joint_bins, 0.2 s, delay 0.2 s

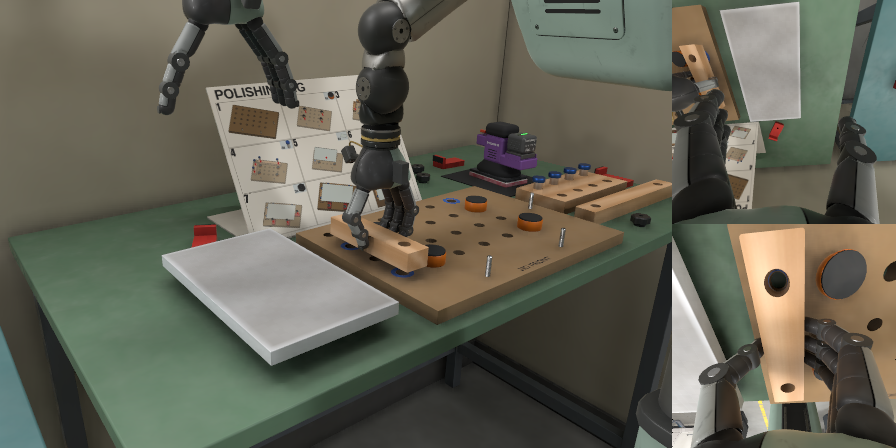R joints 90 -9 -120 89 -60 0 -91, 411 93 62, 0 0 -100, 16 -99 0, 37, tips 0 -28 144, 23 26 147, 0 27 146, -23 27 146. L joints 138 67 -128 134 -83 17 62, 381 332 300, -1 0 -100, 0 100 0, 126, tips 0 76 145, 23 -74 147, 0 -74 147, -23 -74 147. Torso joints 874. Base. Camera -309 541 405, 83 -43 -36, -46 -89 0

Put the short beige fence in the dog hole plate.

126 127 126 126 130 127 127 44 128 128 128 128 128 128 128 128 128 128 128 128 128 127 128 128 128 128 128 255 128 128 128 128 128 128 128 128 128 128 128 128 128 128 128 128
